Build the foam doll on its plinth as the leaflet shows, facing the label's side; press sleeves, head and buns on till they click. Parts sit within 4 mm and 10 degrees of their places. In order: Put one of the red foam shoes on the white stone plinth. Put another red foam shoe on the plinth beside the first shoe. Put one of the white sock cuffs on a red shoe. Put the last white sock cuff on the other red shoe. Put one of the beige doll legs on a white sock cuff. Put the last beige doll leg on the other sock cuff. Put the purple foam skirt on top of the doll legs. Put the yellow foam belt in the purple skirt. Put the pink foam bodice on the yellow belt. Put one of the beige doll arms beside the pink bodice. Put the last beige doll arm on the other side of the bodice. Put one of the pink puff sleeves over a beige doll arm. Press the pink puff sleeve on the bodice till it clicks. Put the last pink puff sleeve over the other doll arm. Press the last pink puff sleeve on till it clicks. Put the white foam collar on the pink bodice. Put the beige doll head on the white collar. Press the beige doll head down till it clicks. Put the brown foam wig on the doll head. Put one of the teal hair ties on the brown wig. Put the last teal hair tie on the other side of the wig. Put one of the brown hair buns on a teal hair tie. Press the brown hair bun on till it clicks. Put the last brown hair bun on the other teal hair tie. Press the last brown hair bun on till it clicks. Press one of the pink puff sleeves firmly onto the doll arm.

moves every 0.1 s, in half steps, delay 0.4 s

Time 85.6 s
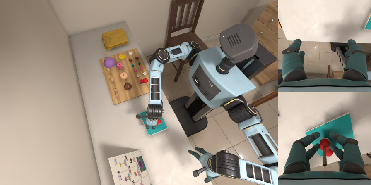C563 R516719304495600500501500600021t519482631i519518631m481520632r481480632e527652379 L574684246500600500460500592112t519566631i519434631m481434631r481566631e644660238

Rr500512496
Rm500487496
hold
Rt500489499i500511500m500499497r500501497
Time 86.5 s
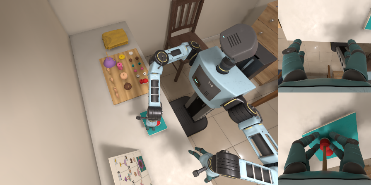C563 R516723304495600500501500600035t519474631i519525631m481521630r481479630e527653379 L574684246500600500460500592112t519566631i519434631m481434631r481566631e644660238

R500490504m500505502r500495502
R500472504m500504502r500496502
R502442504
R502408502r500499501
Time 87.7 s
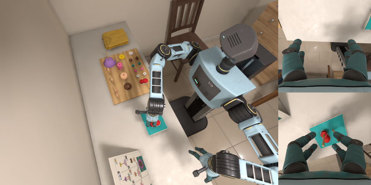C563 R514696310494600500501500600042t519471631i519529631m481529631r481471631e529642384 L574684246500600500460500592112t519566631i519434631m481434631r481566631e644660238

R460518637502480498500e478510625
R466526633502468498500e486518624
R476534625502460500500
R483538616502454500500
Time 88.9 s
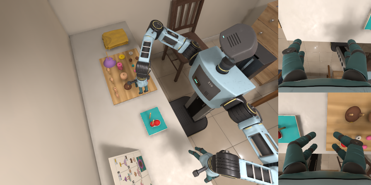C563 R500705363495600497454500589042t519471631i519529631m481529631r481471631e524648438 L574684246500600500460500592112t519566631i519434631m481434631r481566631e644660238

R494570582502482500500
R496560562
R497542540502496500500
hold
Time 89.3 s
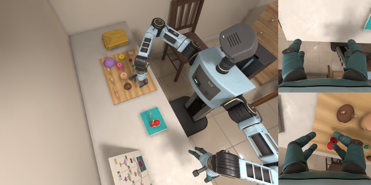C563 R499715381496600496434500575042t519471631i519529631m481529631r481471631e530655452 L574684246500600500460500592112t519566631i519434631m481434631r481566631e644660238

hold
R502502504
R502500502
hold
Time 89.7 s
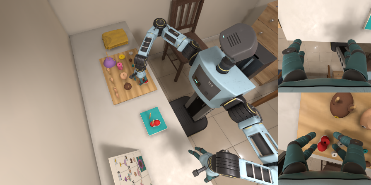C563 R498721387496600497432500573042t519471631i519529631m481529631r481471631e533660458 L574684246500600500460500592112t519566631i519434631m481434631r481566631e644660238

hold
hold
R502498500
R502498498
hold
hold
R502500500
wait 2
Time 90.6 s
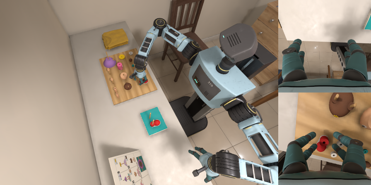C563 R498722388496600497432500573042t519471631i519529631m481529631r481471631e533660458 L574684246500600500460500592112t519566631i519434631m481434631r481566631e644660238

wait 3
R502510500
R502522500
R502530502
R502530502
R502522502
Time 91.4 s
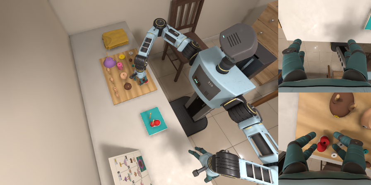C563 R498722387496600497432500573042t519471631i519529631m481529631r481471631e533660458 L574684246500600500460500592112t519566631i519434631m481434631r481566631e644660238

R502512500498500500500
hold
R502500502t500506500i500495500m500495500r500506500
Rt500502500i500498500m500498500r500503500
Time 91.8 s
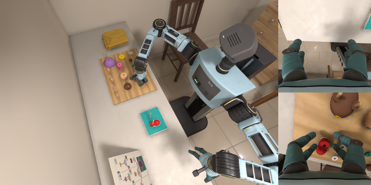C563 R498727387496600497432500573042t519471631i519529631m481529631r481471631e532661458 L574684246500600500460500592112t519566631i519434631m481434631r481566631e644660238

Rt500508498i500487497m500487497r500514497
Rt500505500i500496500m500496500r500505500
Ri500496501m500496501r500504501
Rt500503501i500498501m500503501r500498501
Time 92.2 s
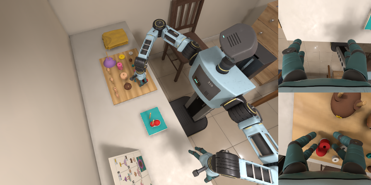C563 R498727387496600496432500573036t519474631i519527631m481526631r481474631e533661458 L574684246500600500460500592112t519566631i519434631m481434631r481566631e644660238

Rt500503501i500497501
Rt500503499i500495499m500494499r500507498
Rt500511496i500483494m500480494r500520493
Rt500518492i500473487m500469487r500531486
Rt500517492i500474486m500469485r500531484
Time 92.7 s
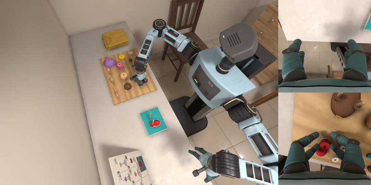C563 R498727387496600496432500573025t519480631i519521631m481523631r481478631e533661458 L574684246500600500460500592112t519566631i519434631m481434631r481566631e644660238

Rt500492504i500511505m500498501r500501501
hold
Rt500490504m500498501
Rr500501500
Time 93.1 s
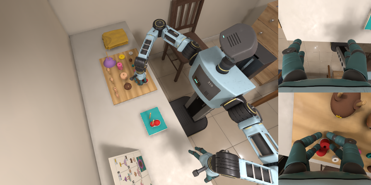C563 R498727387496600496432500573000t519492627i519504625m481520630r481482631e533661458 L574684246500600500460500592112t519566631i519434631m481434631r481566631e644660238

hold
Ri500501500m500497499
Rm500496499r500502499
hold
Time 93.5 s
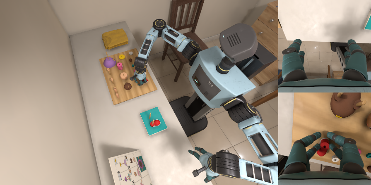C563 R498727387496600496432500573018t519483631i519516631m481520632r481481632e533661458 L574684246500600500460500592112t519566631i519434631m481434631r481566631e644660238

R502490500m500496499r500503499
R502474500
R502446496m500495499r500504499
R504418486
R509404464m500495498e487462474
R514404436r500505499e473450449
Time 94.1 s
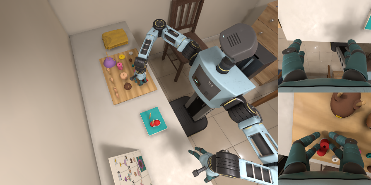C563 R498727387496600496432500573020t519482631i519518631m481519632r481480632e533661458 L574684246500600500460500592112t519566631i519434631m481434631r481566631e644660238

R519414410500498498500e464444429
R523424393e460444413
R525432383500496500500r500506498
R527438379
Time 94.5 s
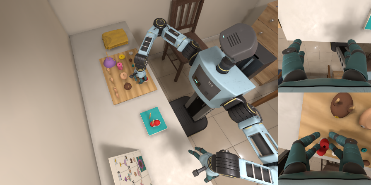C563 R499715384496600496432500573020t519482631i519518631m481519632r481480632e531656455 L574684246500600500460500592112t519566631i519434631m481434631r481566631e644660238

R528440377
R530444377m500495498r500506498
R532452377498498500500r500506498
R533460379m500494498e495466384
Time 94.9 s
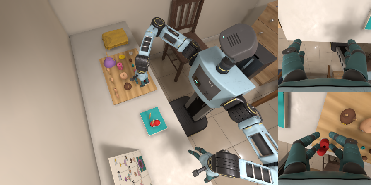C563 R502701365497600497431500572020t519482631i519518631m481519631r481481631e525648440 L574684246500600500460500592112t519566631i519434631m481434631r481566631e643660238

R535470379r500507498
R539482383m500494499
R541492387
R541500391m500493499
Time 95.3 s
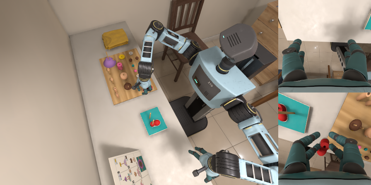C563 R506694348497600497430500572020t519482631i519518631m481519631r481481631e522642422 L574684246500600500460500592112t519566631i519434631m481434631r481566631e644660238

R539504405
R530506427
R521506453m500493498
R511504476
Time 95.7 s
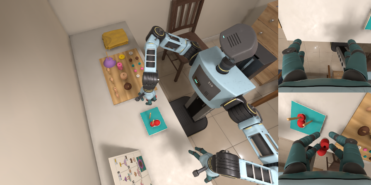C563 R513691326497600497430500572020t519482631i519518631m481519631r481482631e524639404 L574684246500600500460500592112t519566631i519434631m481434631r481566631e644660238

hold
hold
hold
Rm500493497r500507498
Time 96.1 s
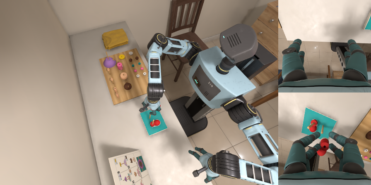C563 R517692317497600497430500572020t519482631i519518631m481519632r481482631e525640395 L574684246500600500460500592112t519566631i519434631m481434631r481566631e644660238

hold
hold
R500498504
R500498506m500493498
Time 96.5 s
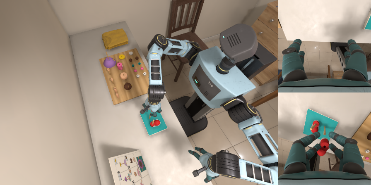C563 R517692316497600496430500572020t519482631i519518631m481518631r481482631e525640394 L574684246500600500460500592112t519566631i519434631m481434631r481566631e644660238

hold
hold
Rr500508498
hold
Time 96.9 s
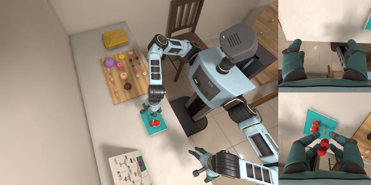C563 R517692316497600496430500572020t519482631i519518631m481518631r481482631e525640395 L574684246500600500460500592112t519566631i519434631m481434631r481566631e644660238

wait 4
R494502494
R486506484500498500500
R481508479
R481508479
R486510486500498502500r500507498
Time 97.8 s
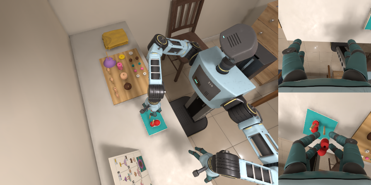C563 R516692316497600496430500572020t519482631i519518631m481518631r481482631e525640395 L574684246500600500460500592112t519566631i519434631m481434631r481566631e644660238

R494514494
R498520500m500493499
R500524502
R500534502
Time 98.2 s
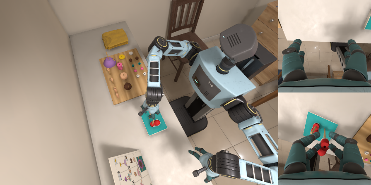C563 R513693312497600497429500571020t519482631i519518631m481518631r481482631e526642390 L574684246500600500460500592112t519566631i519434631m481434631r481566631e644660238

R502544502m500492498
R502562502
R502574504r500507498e490524498
R502582504
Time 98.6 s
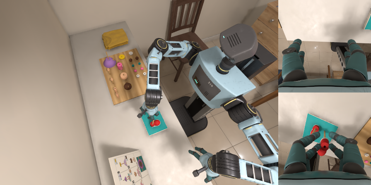C563 R513696312496600497429500570020t519482631i519518631m481518631r481482631e525643390 L574684246500600500460500592112t519566631i519434631m481434631r481566631e644660238

R502584504m500491497
R502580502
R502576502m500490496r500509497
R502560504r500510497
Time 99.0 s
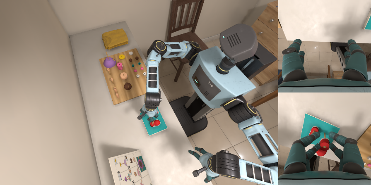C563 R513706312496600497429500571020t519482631i519518631m481519632r481481632e524647390 L574684246500600500460500592112t519566631i519434631m481434631r481566631e644660238

R502542504m500489496
R502524504m500489496
Rr500511496
Rm500488496
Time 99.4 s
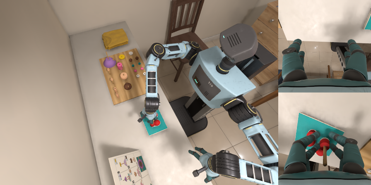C563 R513719312496600497429500571020t519482631i519518631m481520632r481480632e523652389 L574684246500600500460500592112t519566631i519434631m481434631r481566631e644660238

Rr500512496
Rm500487495
hold
Rt500490500i500510500m500498497r500502497
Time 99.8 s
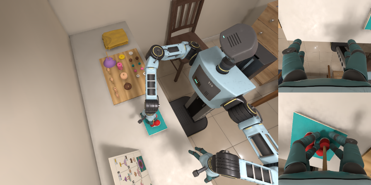C563 R513723312496600497429500570020t519482631i519518631m481520632r481480632e522653389 L574684246500600500460500592112t519566631i519434631m481434631r481566631e644660238

Rm500499497r500500497
Rm500501497r500499497
Rm500501498r500498498
Rm500502499r500497499
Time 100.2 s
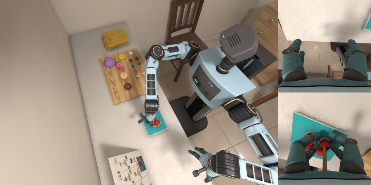C563 R513723312496600497429500570020t519482631i519518631m481520631r481480632e522653389 L574684246500600500460500592112t519566631i519434631m481434631r481566631e644660238

Rm500503500r500496500
R500490502m500505502r500495502
R500472502m500505502
R500444502m500504502r500497502
